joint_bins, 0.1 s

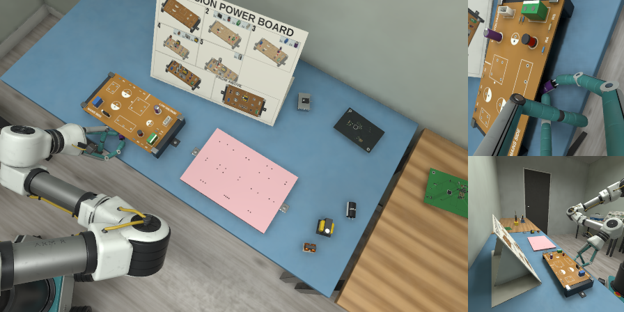R joints 16 61 -59 132 4 -99 -66, 439 -384 21, 41 -49 -77, -49 59 -64, 50, tips 0 54 154, 20 12 200, -15 9 200. Torso joints 352. Base. Camera 21 -687 983, 34 -3 -94, -2 -100 3

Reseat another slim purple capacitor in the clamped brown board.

128 128 128 128 128 128 128 73 128 128 128 128 128 128 127 128 128 128 128 128 128
